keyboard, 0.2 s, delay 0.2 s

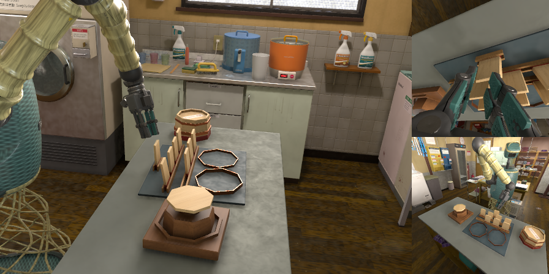R -184 574 1324, 31 91 -27, 68 -1 73, 24. Camera 724, 2 40 91, 100 -4 0

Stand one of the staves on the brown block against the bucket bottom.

> d3 r2 i3 e8 j2
